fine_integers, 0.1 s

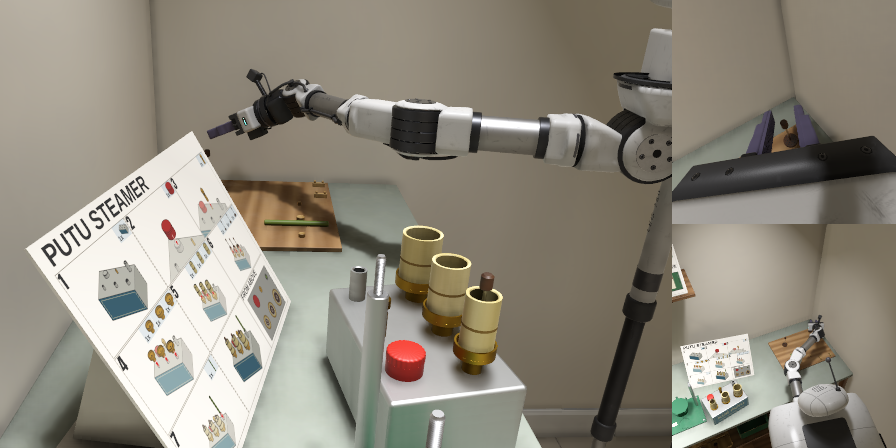R 1059 -284 142, 89 -14 -43, -15 -99 1, 29. Camera 584 1030 473, 13 -92 -37, -99 -16 6
105896,-28444,14205,25817,-1795,16218,2853

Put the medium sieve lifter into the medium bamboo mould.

107012,-27751,11808,25842,-1763,16189,2853
